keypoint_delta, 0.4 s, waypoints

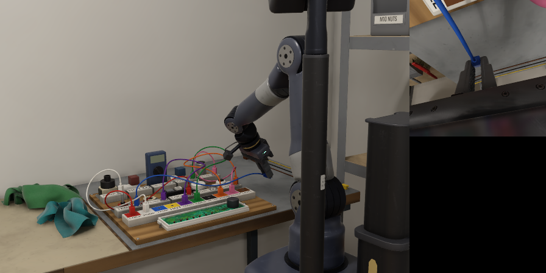R 191 467 1518, 43 86 29, -50 -3 86, 13. Base. Camera 547, -1 22 98, 100 3 0

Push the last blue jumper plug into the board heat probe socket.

R498395494457519497477516478
